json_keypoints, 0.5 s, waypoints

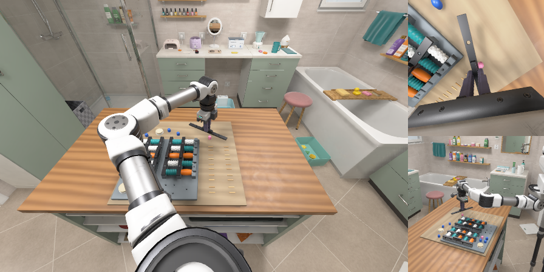R 805 -117 91, 0 -1 -100, 76 -64 1, 11. Base. Camera 251 -13 588, 71 -11 -70, -16 -99 0
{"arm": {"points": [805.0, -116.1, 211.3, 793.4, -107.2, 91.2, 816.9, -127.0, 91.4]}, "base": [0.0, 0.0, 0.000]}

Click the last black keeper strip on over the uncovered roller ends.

{"arm": {"points": [734.3, -71.4, 232.2, 730.4, -62.6, 112.2, 736.0, -81.8, 112.3]}}
